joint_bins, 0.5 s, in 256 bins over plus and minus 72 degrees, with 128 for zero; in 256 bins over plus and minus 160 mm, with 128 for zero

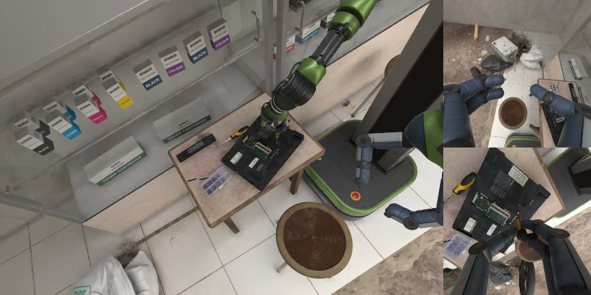R joints -15 -4 75 -36 -52 -117, 436 -176 815, -8 -2 -100, -85 52 6, 0, tips 0 -7 144, 12 14 146, -12 6 146. L joints 10 -2 132 47 -87 79, 557 202 1234, 76 0 -64, 1 -100 1, 38, tips 0 28 129, 12 -27 130, -12 -27 130. Torso joints 822. Camera 734 207 1608, -10 -48 -87, -84 51 -18

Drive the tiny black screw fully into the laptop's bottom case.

135 125 130 162 146 66 0 128 127 129 128 129 128 128 128 128 128 128 128 128 128 128 75 128 128 128 128 128 128 128 128 128 128
